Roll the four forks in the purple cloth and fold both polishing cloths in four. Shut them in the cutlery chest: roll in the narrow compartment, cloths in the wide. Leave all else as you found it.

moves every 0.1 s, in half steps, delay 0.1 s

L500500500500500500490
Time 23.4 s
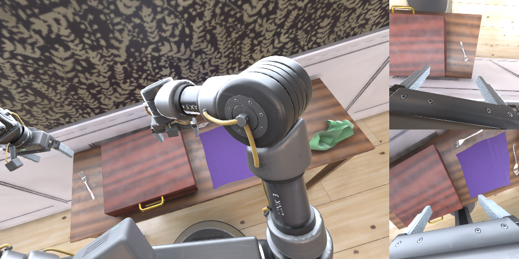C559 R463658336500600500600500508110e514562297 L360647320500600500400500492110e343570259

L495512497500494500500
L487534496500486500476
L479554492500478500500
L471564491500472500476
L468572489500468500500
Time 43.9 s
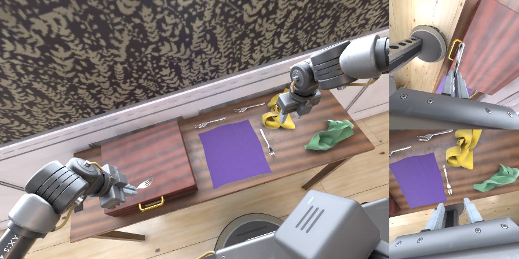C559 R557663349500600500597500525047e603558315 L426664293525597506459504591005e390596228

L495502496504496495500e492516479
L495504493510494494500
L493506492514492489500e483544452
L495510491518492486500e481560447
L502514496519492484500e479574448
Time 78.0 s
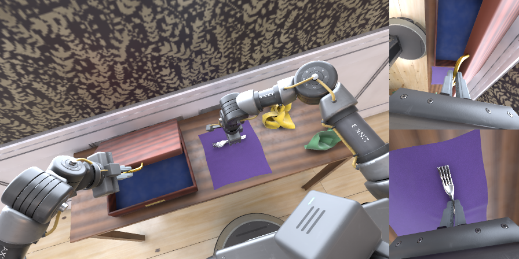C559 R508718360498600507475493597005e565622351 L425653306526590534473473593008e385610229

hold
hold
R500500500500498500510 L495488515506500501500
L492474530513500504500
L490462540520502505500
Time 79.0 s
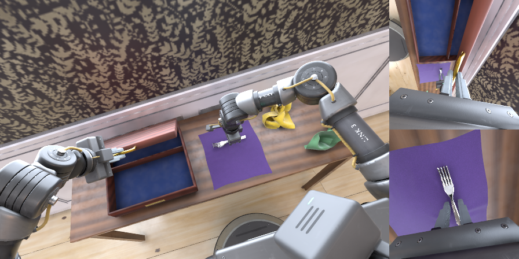C559 R508718360498600507475493597020e565622351 L421639320521583552476453585008e386605231

R502498501 L487464549522502506500
R502498501500500500503 L487466549522500506500
R500496500e499490497 L487470549522500506500
R500496500 L488470552522500506500
R500490500 L487472554522500504500
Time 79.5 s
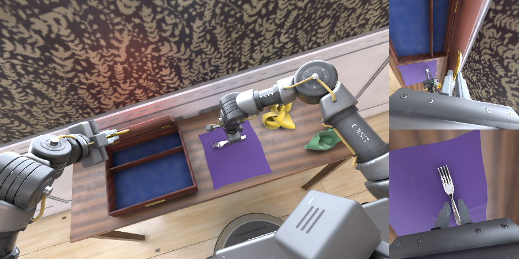C559 R508717360498600507475493597023e564621351 L418631332517573566479438575009e386604234

R500486500 L487474554522500504500
R500476500 L487474554522500506500
R500472500 L487476556522500506500e501498512
R502470501 L487478554520498505500
R502472501500500500503 L488480552520498505500
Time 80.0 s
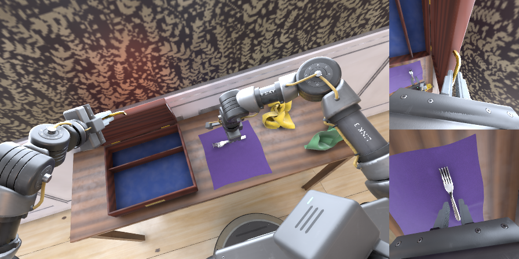C559 R508711360498600507475493597023e565617350 L414625346514562577483425563008e387604237

R506474505 L488484552518500504500
R512476512498500499503 L489486550518500504500
R521478521496500500500 L488488548516498503500
R526482530496500500500 L489488546516498503500
R530486534496500498500 L489490546514498502500
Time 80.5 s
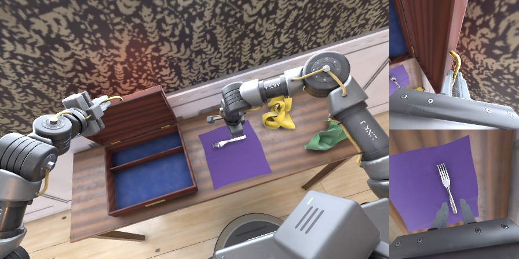C559 R511706364498600505475495597029e569614351 L411622358512551585486416552009e386606242

R529490536496500498500 L491492547514498502500
R526494533496500498500 L491494547514498502500e502502519
R524496534496500500500 L490496548514500502500e502504519
R521498535 L490496548514500502500e501506521
R521500535496500498500 L491498547514498502500
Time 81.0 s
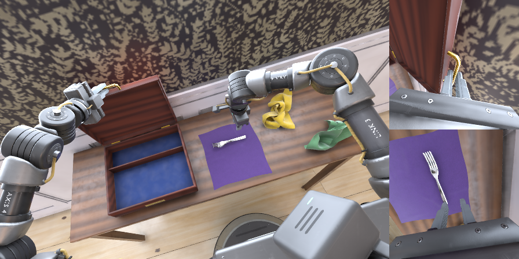C559 R518704372499600502475498597029e573613352 L407621370511541591489410542009e387607247

R517500528 L492498540513498502500
R514500522498500499500 L493498532511498501500
R511500514 L498498519
hold
hold
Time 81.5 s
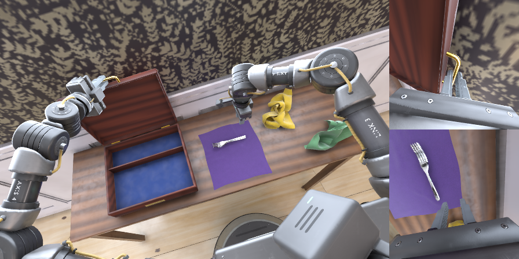C559 R520704377500600500475500597029e574614353 L405621377510535593491407536008e387608251

L503496499
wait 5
R503498499 L502498505503500499506
L499498511
L499500515504500500500
L498500517504498500500
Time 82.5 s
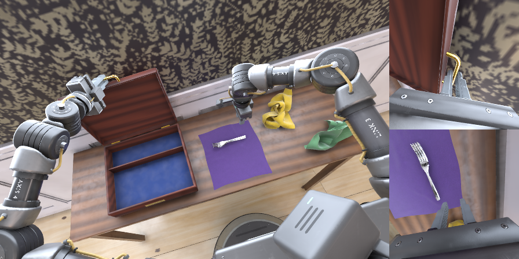C559 R520704377500600500475500597029e574614353 L405621378510534594491407535009e387608253

L498502519504498500500
L498502519504500500500
L499502515504500500500
R500500500 L500502513
hold
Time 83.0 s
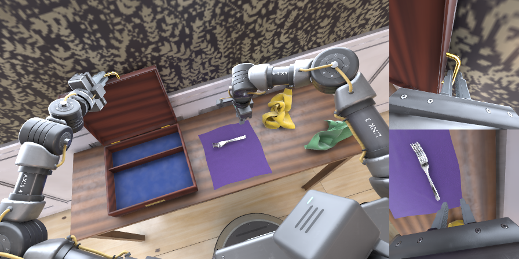C559 R520704377500600500475500597029e574614353 L404622383509531595491406532009e388609255

hold
hold
L503500499501500498510
hold
hold
hold
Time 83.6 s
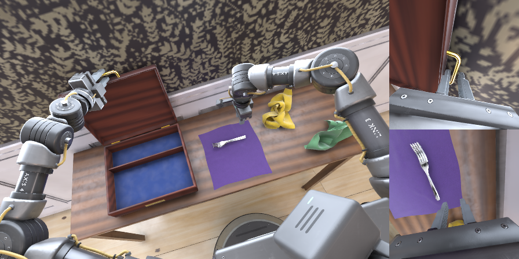C559 R521704377500600500475500597029e574614353 L404622383509530595491405531019e388610256

hold
hold
L498500499
hold
hold
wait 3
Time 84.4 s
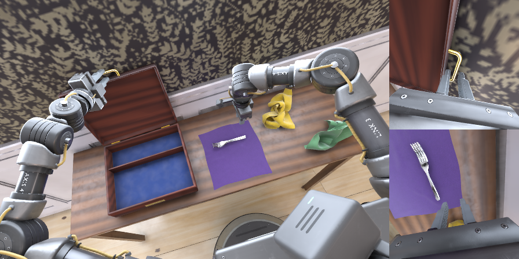C559 R520704377500600500475500597029e574614353 L404622383509530595491405531019e388610256

hold
L499492479
L497482456
L494478439
L499482437e489502448
L513496446497500501500
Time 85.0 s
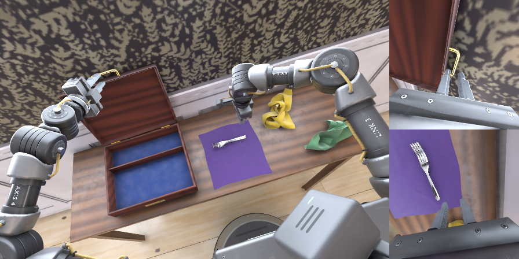C559 R520704377500600500475500597029e574614353 L403619373509530595491405531019e385611247

L530508457492500498503
L549524462486500498500
L566534465480498495504
L579546469476498495500
L588552473471498495500e520458532
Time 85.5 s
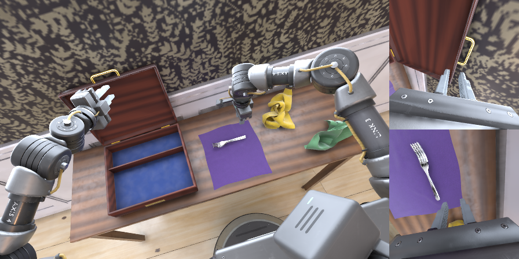C559 R520704377500600500475500597029e574614353 L416625363509542590488410542023e386608244

R500500500 L592558480469498496500e527448542
L590560483469498496503
L587562486469496496500
L580562490469496496500
L574560493469496496500
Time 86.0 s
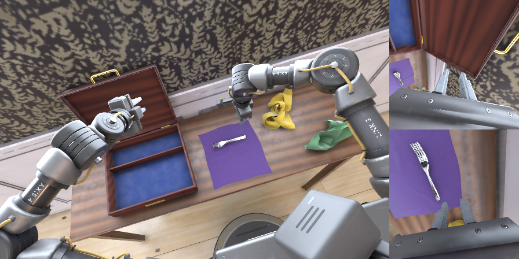C559 R520704377500600500475500597029e574614353 L438640359509563577483425564026e393597257

R502500501 L569560495470498499500
R504502502 L565560498470498499500e551468569
R506502501 L565566498469496501503e556472573
R506502501 L563566499469496501500e559478577
R506502501 L563570499469496501500
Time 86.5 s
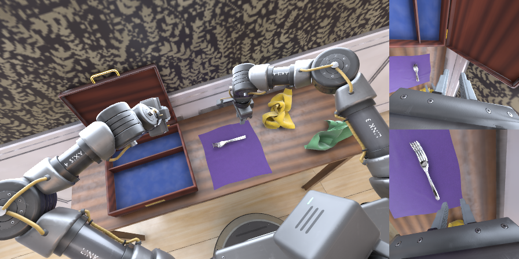C559 R521704377500600500475500597029e574614353 L454656359508581558480444581029e406590275

R507504503 L560572500469496501500
R507506503 L557574501468496502500
R507506503 L554572504470496503500
R508506502 L549574504470496503500
R508506502 L545576504472496502500e563526568
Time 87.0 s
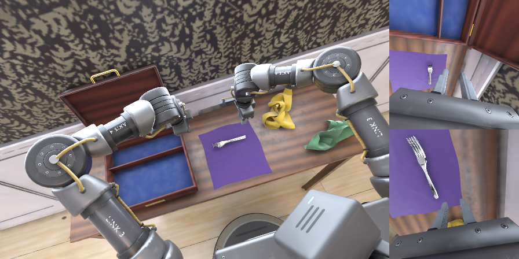C559 R523706378500600500475500597029e576614354 L468674359505594534477468592029e422592295

R508506502 L539576506474496503500e561530562
R511508501 L532578511474498503500e562538561
R513510502 L527582517472498502500
R514514502 L524586525474498503500
R515516505 L520588527476498504500
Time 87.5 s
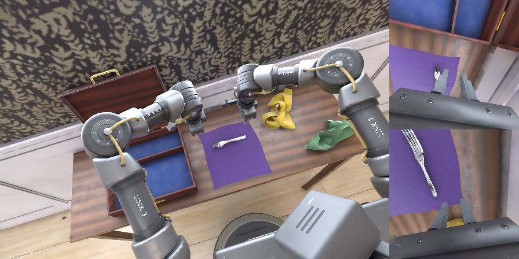C559 R526708379500600500475500597029e578616354 L476695363502599511475490596029e437603311

R513518504 L515584525480498504500
R510520503 L509574518488498503500
R504524500e499508502 L505564509495500502500
R501530498 L501554503
R498530499 L499546502
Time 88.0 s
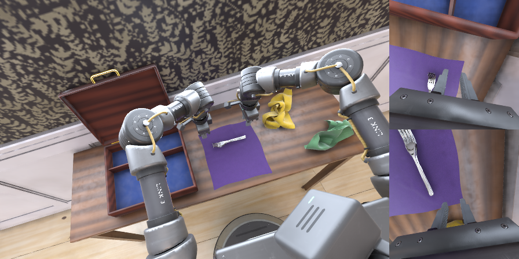C559 R528714379500600500475500597029e579619355 L479713367500600500475500597029e447617320

R500528500 L498536499
R500516500 L500520500
L500506500
hold
hold
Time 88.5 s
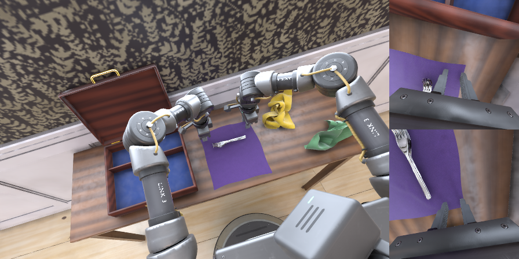C559 R528718379500600500475500597029e579621356 L478718367500600501475499597029e447620321

R500500500
R500504500 L500502500
R500508500 L500506500
R500512500 L500512500
R499514502 L499516502e505506503
R500514500 L499516502
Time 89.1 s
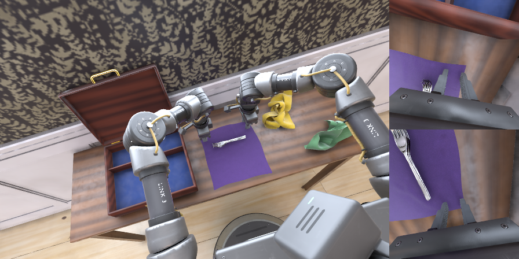C559 R528719379500600500475500597029e578623356 L478719367500600501475499597029e447621321

R500512500 L499512502
R502508501 L502508501
hold
hold
L500504500
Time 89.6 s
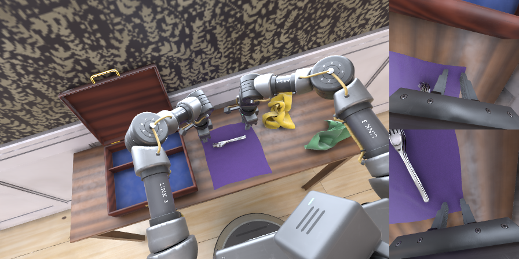C559 R528721379500600500475500597029e578624356 L478721367500600501475499597029e448622321

R500504500500500500496 L500504500500500500496
R501504498 L501504498
R502504496500500500490 L502504496500500500490
L502504496
R502504496500500500496 L502504496500500500496
hold
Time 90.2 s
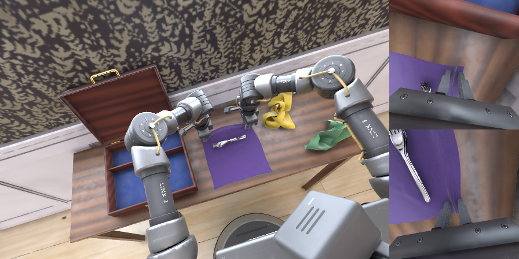C559 R528721379500600501475499597015e579624356 L479721366500600501475499597015e448622321

R502504496498500499495 L500504496500500500495
R503504495 L501504494
R503504495500500500497 L500502496500500500497
R503504495500500500500 L500502496
R502502496500500500495 L502502496500500500495
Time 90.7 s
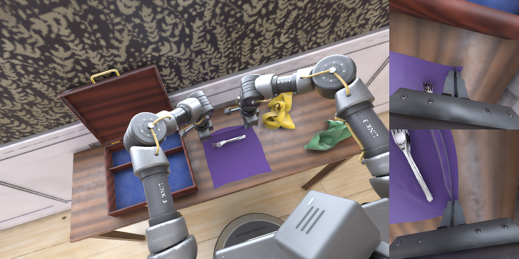C559 R528721378500600501475499597005e580624356 L479721365500600501475499597004e447622321

R503502495 L500502496
L500502496
hold
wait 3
R501496498 L501496498
R502490496504500500500 L501488494504500500500
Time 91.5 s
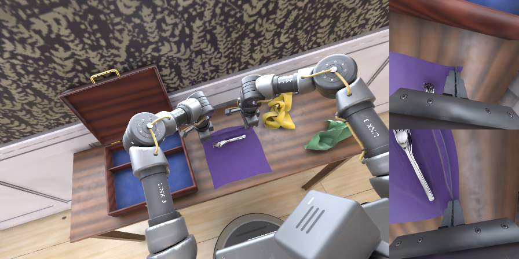C559 R528721377500600500475499597002e580624356 L479721365500600501475499597001e447622321

R501482494508500502500 L502482492506500501500
R502476492510500503500 L503478490510500503500
R503474490513500504500 L503474488513500504500
R504474487518500504500 L503474484518500504500
R505476480522500506500 L505476480522500504500
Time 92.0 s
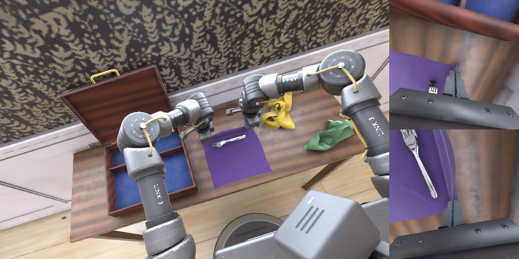C559 R529716375498600509475491596002e585619356 L479716362498600509475490596001e442617318

R505480476525500508500 L506480478526500506500
R505488476525500508500 L506486478526500506500e491480491
R506492478524500505500 L506492478523500507500e500482496
R505496480522500504500 L505496480522500506500
R503498479522500506500 L506498478522500506500
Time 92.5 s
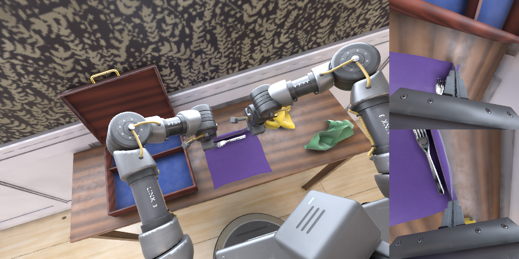C559 R530713370492595529476470592002e587615356 L481713357493595530476469592001e440612316

R505498480522500506500e485492495 L506500478522500506500
R505498480522500504500e476494495 L505500480523500507500
R505502480524500505500e468496493 L503504479523500507500
R505508480524500505500 L503506479523500507500
R505512480524500505500 L505512480523500507500
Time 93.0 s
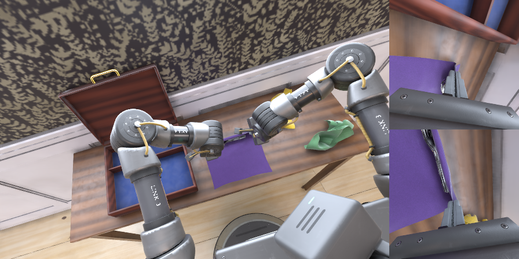C559 R532713365488587548478451584002e581615355 L482713352488587548478451584001e446613318

R505514480522500504500 L504514482523500507500
R504514482520500505500e434512484 L503514484522500506500
R502512486517500506500e436504481 L503510488518500504500
L502506492
R501502498504500500500
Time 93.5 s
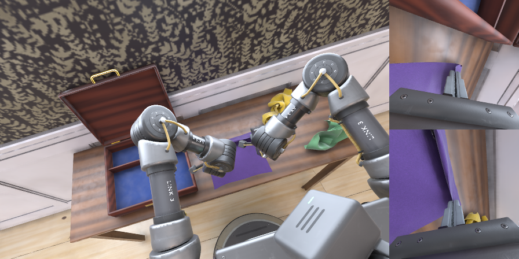C559 R533716361483577562481436575002e567617351 L483716348484577562481436574001e458617322

hold
hold
hold
R501504494502500501500 L500504496502500501500
R503508490504500502500e468500487 L503510490504500502500
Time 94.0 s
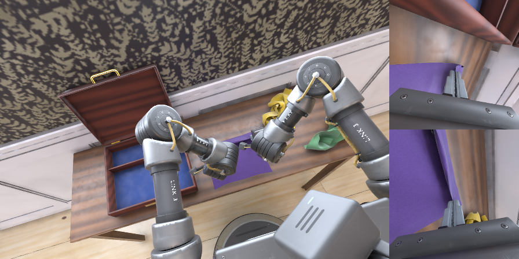C559 R533716361484576562481436574002e566617351 L483716348484576563481435574001e459617323

R504512487504500500500e454498480 L504512487505500503500e547508509
R503510488504500500500e457498479 L503510488e550500506
Re473502487 L501506494504500502500
R502502496
hold
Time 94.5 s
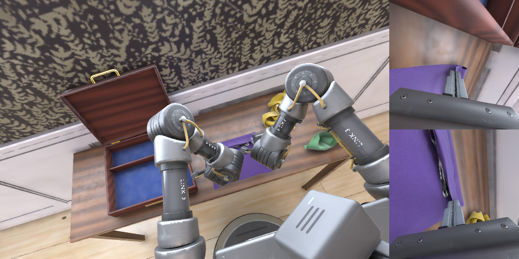C559 R533718358483574565481433572002e558617347 L484718346483574565482433572001e467618324

hold
hold
R500500500500500500510 L501498498500500500510
R500500500500500500507 L500498500500500500507
hold
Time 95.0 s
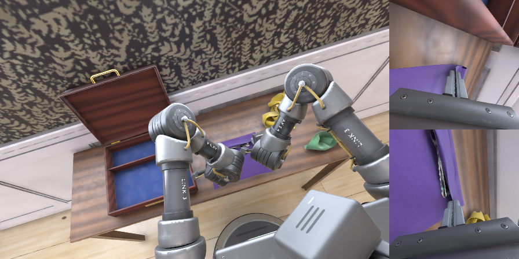C559 R533718358483574565481433572010e558617347 L484718346483574565481433572009e467618324

R500498500 L500500500
R500498500500500500506 L501500498500500500507
hold
L500498500
hold
